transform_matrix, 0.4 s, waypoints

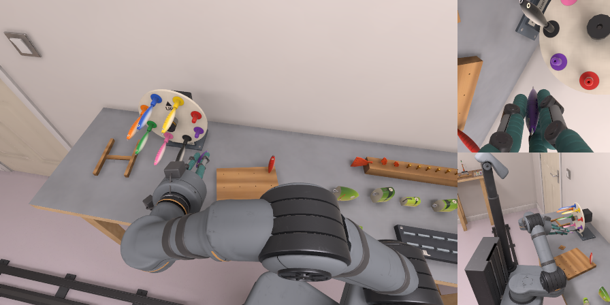R 266 472 165, 83 35 -44, -25 93 28, 16. Base. Camera 3 210 668, 51 33 -79, 55 -84 0
matrix: -0.504 -0.245 0.828 0.266 0.121 0.929 0.349 0.472 -0.855 0.276 -0.439 0.165; gripper: 0.016
base: 0.000 0.000 0.000

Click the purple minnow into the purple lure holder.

matrix: -0.180 -0.356 0.917 0.255 0.259 0.882 0.393 0.514 -0.949 0.308 -0.066 0.138; gripper: 0.000
